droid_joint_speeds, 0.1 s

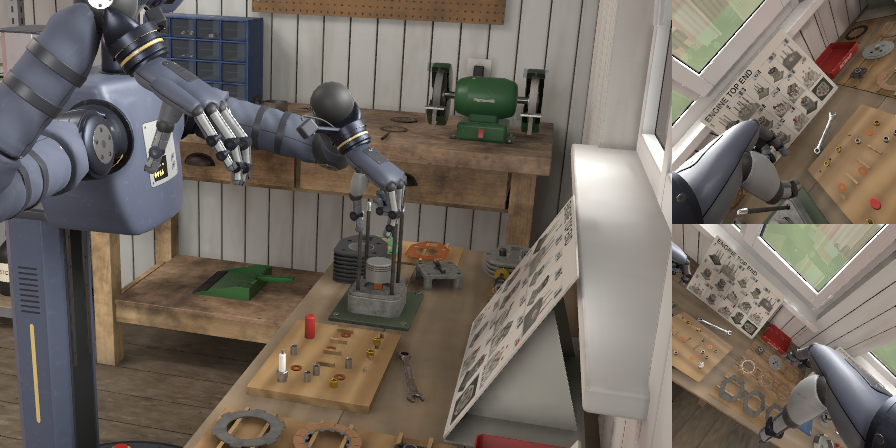R joints 9 85 45 113 93 -107 21, 360 -455 367, 0 0 -100, 100 0 0, 96, tips 15 -12 123, 21 106 124, 4 106 125, -13 107 122, -28 104 102. L joints 77 7 -63 97 46 -97 54, 533 -79 197, 0 0 -100, -94 35 0, 24, tips 15 -16 125, 16 -68 126, 6 -43 74, -10 -40 66, -22 -39 60. Torso joints 580. Base. Camera 721 -1410 608, -18 94 -29, 98 20 4

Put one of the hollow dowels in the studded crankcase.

[0.00, -0.05, 0.00, 0.03, -0.03, -0.01, 0.00, 0.00, 0.000, 0.000, 0.000, 0.000, 0.000, 0.000, 0.000, 0.000, 0.000, 0.000, 0.000, 0.000, 0.000, 0.000, 0.000, -0.29, -0.16, -0.30, 0.19, -0.19, 0.26, -0.01, 0.85, -0.001, -0.034, 0.000, 0.000, 0.000, 0.000, 0.000, 0.000, 0.000, 0.000, 0.000, 0.000, 0.000, 0.000, 0.000, 0.014, 0.000, 0.000, 0.00]
